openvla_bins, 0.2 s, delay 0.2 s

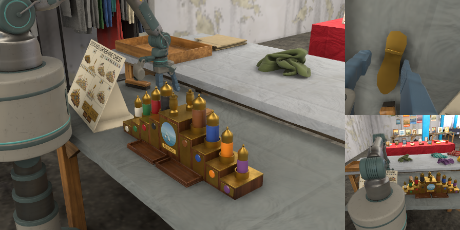R -47 -97 1816, 4 92 38, -85 23 -47, 70. Base. Camera 1340, -3 -92 -38

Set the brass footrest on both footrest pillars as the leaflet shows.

128 128 128 128 128 128 86 128 128 128
